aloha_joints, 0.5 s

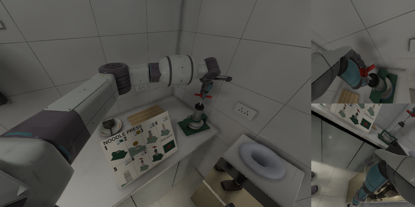R joints -34 12 22 138 48 -73 -42, 244 -299 26, -1 -1 -100, 82 58 -1, 119, tips 21 -14 152, 30 130 154, 6 130 154. L joints 93 17 -88 81 53 -73 64, 815 -86 326, 0 0 -100, -100 7 0, 32, tips 23 -31 153, 31 -84 155, 6 -84 155. Torso joints 569. Base. Head 18 38. Camera 109 28 755, 74 25 -62, 31 -95 0
[1.622, 0.304, -1.527, 1.411, 0.929, -1.269, 1.117, 0.27, 0.023, -0.031, 0.153, 0.031, -0.084, 0.155, 0.006, -0.084, 0.155, -0.587, 0.210, 0.392, 2.401, 0.834, -1.276, -0.741, 1.00, 0.021, -0.014, 0.152, 0.030, 0.130, 0.154, 0.006, 0.130, 0.154, 0.569, 0.000, 0.000, 0.000, 0.319, 0.670]

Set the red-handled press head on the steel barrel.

[1.621, 0.306, -1.526, 1.411, 0.933, -1.263, 1.107, 0.49, 0.022, -0.017, 0.153, 0.030, -0.098, 0.154, 0.006, -0.100, 0.154, -0.587, 0.210, 0.391, 2.402, 0.834, -1.276, -0.741, 1.00, 0.021, -0.014, 0.152, 0.030, 0.130, 0.154, 0.006, 0.130, 0.155, 0.569, 0.000, 0.000, 0.000, 0.318, 0.670]
